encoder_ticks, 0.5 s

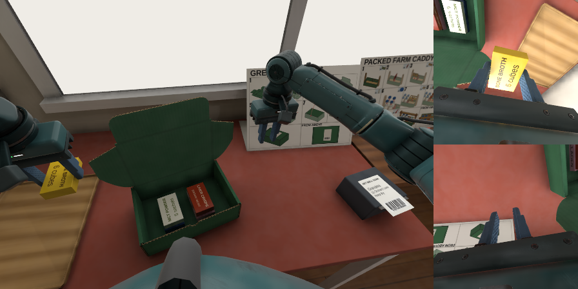R joints 65 35 -57 85 68 -105 35, 525 -217 171, -1 0 -100, -10 99 0, 26. L joints 109 65 -102 127 90 -87 71, 387 257 253, 16 4 -99, -17 99 1, 51. Torso joints 439. Base. Head -8 44. Camera 110 -11 570, 71 -10 -70, -14 -99 0
2786,2449,1395,3011,2821,859,2444,26,3286,2790,890,3496,3074,1060,2859,51,439,0,0,2048,1959,2552

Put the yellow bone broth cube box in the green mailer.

2786,2449,1395,3010,2821,859,2444,26,3228,2529,891,3470,3041,1096,3123,41,439,0,0,2048,1959,2552
